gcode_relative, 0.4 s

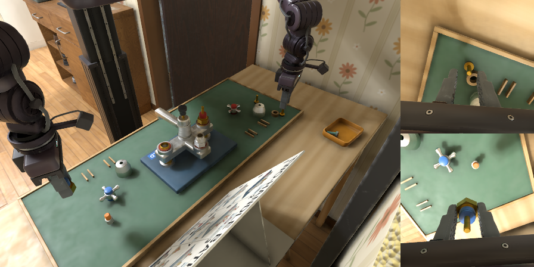R 494 -324 159, 0 0 -100, 97 -23 0, 29. L 529 372 65, 0 0 -100, 37 -93 0, 28. Base. Camera 934 -297 580, -60 45 -66, 62 78 -4

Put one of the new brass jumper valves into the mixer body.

T1 G91 G1 X0.0 Y0.0 Z0.0 A0.0 B0.0 C0.0 S1.4
T2 G91 G1 X1.0 Y-2.6 Z-16.8 A0.0 B0.0 C0.0 S0.3
